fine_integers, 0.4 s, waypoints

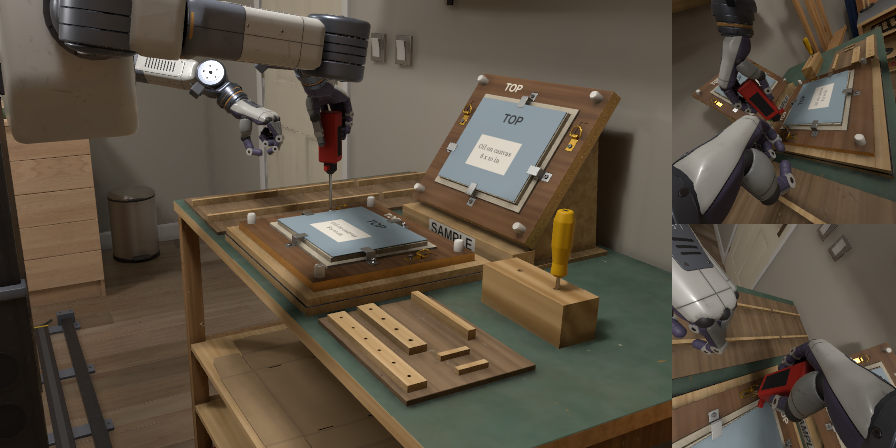R 570 169 212, 7 -9 -99, 74 67 -1, 36, tips 15 21 124, 22 71 125, 4 73 125, -14 73 121, -27 68 110. L 470 270 161, 9 -24 -97, -63 74 -24, 5, tips 17 -33 106, 18 -61 108, 6 -43 74, -9 -40 65, -22 -39 59. Base. Camera -80 -1177 493, 43 85 -30, 89 -45 0
56958,16912,21210,12367,27705,-844,3561,1540,2136,12425,2150,7136,12488,375,7258,12515,-1360,7307,12142,-2742,6831,10960,47027,26979,16076,-10638,29217,-3993,461,1710,-3265,10625,1787,-6132,10814,614,-4319,7368,-946,-4016,6543,-2168,-3933,5923,0,0,0

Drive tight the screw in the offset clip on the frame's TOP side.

56589,16798,21630,8592,29037,-570,1954,2680,6828,10266,2045,4525,11613,423,5855,12092,-1263,6355,11946,-2735,6818,10958,46930,26983,16117,-10630,29208,-3996,468,1714,-3258,10550,1788,-6056,10814,607,-4327,7342,-946,-4016,6551,-2157,-3934,5932,1,-12,5
